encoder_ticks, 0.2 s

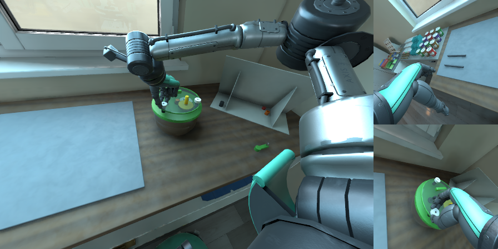R joints 134 45 -120 113 74 -95 121, 525 -228 156, 3 -3 -100, 54 -84 4, 14, tips 12 31 124, 24 56 124, 7 64 125, -9 41 57, -21 40 52. L joints 12 54 38 135 49 -115 37, 389 429 211, 0 0 -100, -86 -51 0, 96, tips 15 12 123, 21 -106 124, 4 -106 125, -13 -107 122, -28 -104 102. Torso joints 182. Base. Head -35 35. Camera 161 -49 449, 54 -47 -70, -56 -82 12
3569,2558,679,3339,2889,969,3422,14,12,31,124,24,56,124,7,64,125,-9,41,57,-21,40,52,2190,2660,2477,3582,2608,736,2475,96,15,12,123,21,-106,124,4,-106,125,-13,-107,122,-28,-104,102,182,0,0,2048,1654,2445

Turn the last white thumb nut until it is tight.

3569,2559,677,3338,2889,967,3421,1,17,57,114,22,50,121,6,49,119,-10,42,57,-21,41,51,2191,2660,2476,3583,2609,736,2476,96,15,12,123,21,-106,124,4,-106,125,-13,-107,122,-28,-104,102,182,0,0,2048,1654,2445
